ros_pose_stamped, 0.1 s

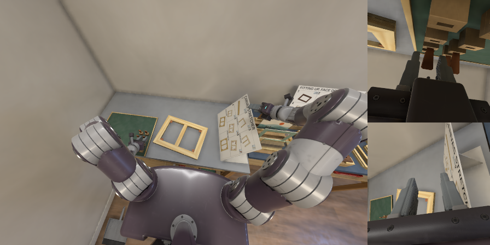R 525 -316 347, 69 39 -62, 4 -87 -50, 40. L 372 369 60, 79 0 -61, 0 100 -1, 31. Base. Camera 13 11 879, 55 8 -83, 15 -99 0
right_pose: {position: {x: 0.5251, y: -0.3155, z: 0.3474}, orientation: {x: -0.896, y: 0.077, z: -0.361, w: 0.247}}
right_gripper: {position: 0.0398}
left_pose: {position: {x: 0.3718, y: 0.3685, z: 0.0600}, orientation: {x: -0.002, y: 0.896, z: -0.003, w: 0.443}}
left_gripper: {position: 0.0312}
base: {forward: 0.0000, left: 0.0000, turn_left: 0.000}

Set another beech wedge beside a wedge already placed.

right_pose: {position: {x: 0.5250, y: -0.3154, z: 0.3475}, orientation: {x: -0.896, y: 0.077, z: -0.361, w: 0.247}}
left_pose: {position: {x: 0.3718, y: 0.3686, z: 0.0601}, orientation: {x: -0.002, y: 0.896, z: -0.002, w: 0.443}}
left_gripper: {position: 0.0002}
